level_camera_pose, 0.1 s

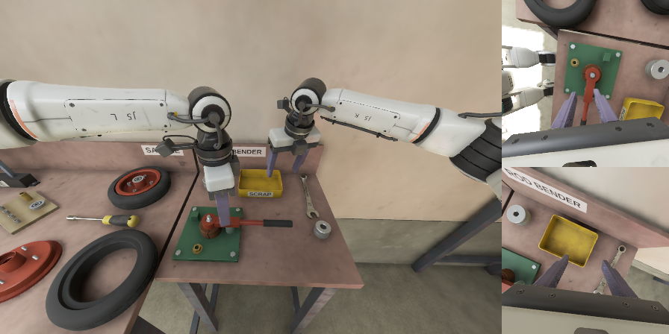R 106 343 440, -7 97 25, 97 0 25, 82. L -69 345 270, -1 100 0, -28 0 96, 42. Base. Camera 454, 0 60 80, 100 0 0
R526586360493597525597500525082 L483586317499600500472500596042 B500500500

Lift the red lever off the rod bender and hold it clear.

L487589320499600500496500600042
